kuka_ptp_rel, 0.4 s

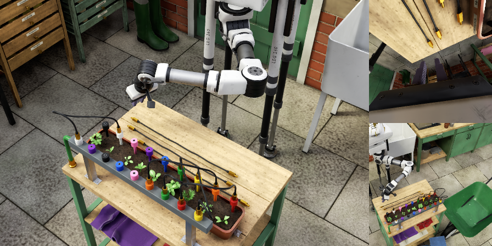R joints -36 94 85 111 69 76 -135, 640 -232 966, -18 -36 -91, 89 -46 1, 23. Torso joints 639. Base. Camera 1743 504 2199, -63 -30 -72, -43 90 -1

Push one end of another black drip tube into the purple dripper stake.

PTP_REL {A1 -2.95, A2 -4.87, A3 4.79, A4 4.46, A5 7.92, A6 -10.18, A7 -12.90}
SET_torso({t1 1.0})
